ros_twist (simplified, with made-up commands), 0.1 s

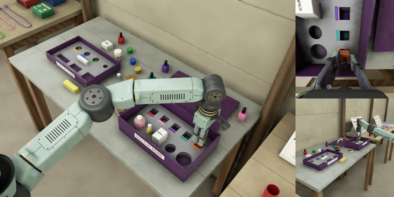R 859 -190 75, 0 0 -100, 100 6 0, 27. Base. Camera 280 -507 914, 48 51 -71, 73 -68 1

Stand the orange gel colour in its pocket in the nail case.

twist: {linear: {x: 0.004, y: -0.001, z: -0.016}, angular: {x: 0.00, y: 0.00, z: 0.00}}
gripper: {position: 0.022}
cmd_vel: {linear: {x: 0.000, y: 0.000}, angular: {z: 0.00}}
